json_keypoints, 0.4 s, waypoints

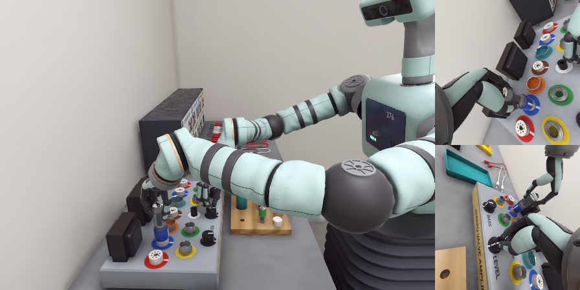R 556 60 94, 0 0 -100, 73 68 0, 4, tips 13 32 103, 18 48 105, 4 48 105. L 669 168 138, 1 -1 -100, -81 59 -1, 21, tips 12 -20 104, 16 -55 105, 4 -54 105. Base. Camera 503 693 494, 5 -94 -35, -100 -4 -3
{"right": {"points": [555.4, 59.3, 213.5, 547.1, 51.5, 93.5, 564.7, 67.8, 93.6], "thumb": [12.6, 31.9, 103.3], "index": [17.6, 48.5, 105.0], "middle": [3.6, 48.5, 105.0]}, "left": {"points": [668.2, 168.5, 258.0, 652.8, 180.0, 137.8, 686.0, 155.6, 138.2], "thumb": [12.2, -20.4, 104.2], "index": [16.2, -54.6, 105.3], "middle": [3.6, -53.8, 104.8]}, "base": [0.0, 0.0, 0.000]}

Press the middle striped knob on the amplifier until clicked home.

{"right": {"points": [555.6, 58.7, 194.0, 545.8, 49.9, 74.0, 565.9, 68.6, 74.1], "thumb": [12.5, 28.5, 103.9], "index": [17.4, 48.9, 105.1], "middle": [3.5, 49.2, 105.3]}, "left": {"points": [668.0, 169.0, 256.7, 658.2, 176.4, 136.6, 679.9, 160.6, 136.9], "thumb": [15.1, -47.6, 94.4], "index": [16.4, -35.6, 98.3], "middle": [4.4, -46.1, 102.0]}}
